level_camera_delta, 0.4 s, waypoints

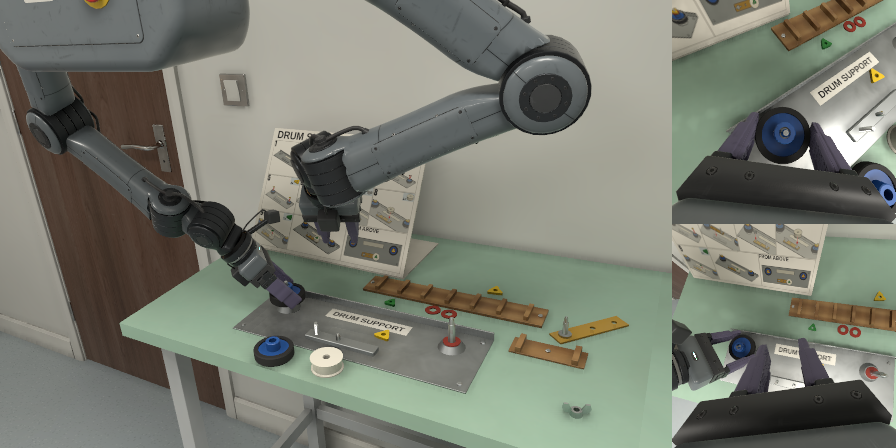R -25 426 959, 10 83 55, 98 0 -18, 40. L -138 571 1023, 58 80 16, 27 0 -96, 69. Base. Camera 608, -3 39 92, 100 8 0

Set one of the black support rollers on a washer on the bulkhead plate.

R500500500 L501506500500500500516 B500500500
